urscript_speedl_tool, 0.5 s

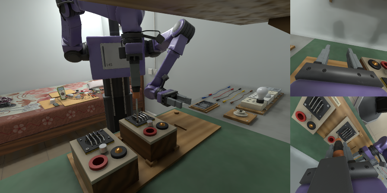R -38 110 495, 1 100 0, -13 1 99, 30. L 161 235 597, 63 6 -77, -77 0 -63, 54. Camera 1184, -1 32 95, 100 4 0

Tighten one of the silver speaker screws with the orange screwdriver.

speedl(in_tool([0.000, 0.000, -0.016, -0.01, -0.01, -0.96]), a=5) # right
rq_move(254) # right
speedl(in_tool([0.000, 0.000, 0.000, 0.00, 0.00, 0.00]), a=5) # left
rq_move(109) # left
